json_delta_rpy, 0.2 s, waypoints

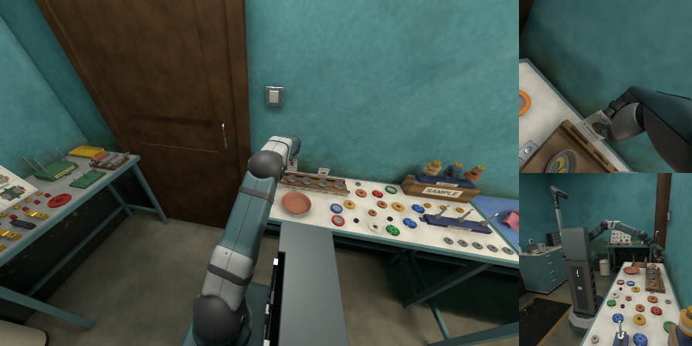R -79 -743 914, -16 -10 -98, -1 -100 10, 0, tips 16 40 123, 21 52 125, 4 51 125. Base. Head -79 39. Camera -44 88 1497, 14 -76 -63, -98 -19 0

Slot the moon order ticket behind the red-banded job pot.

{"arm": {"position": {"x": -0.1, "y": -0.2, "z": -11.1}, "rotation": {"roll": -0.4, "pitch": 0.2, "yaw": -0.1}, "thumb": {"thumb_x": 0.7, "thumb_y": 8.3, "thumb_z": -3.2}, "index": {"index_x": -0.4, "index_y": -5.1, "index_z": -2.1}, "middle": {"middle_x": -0.5, "middle_y": -3.2, "middle_z": -1.3}}, "base": {"forward": 0.1, "left": 0.0, "turn_left": 0.0}, "head": {"pan": 0.1, "tilt": 0.0}}
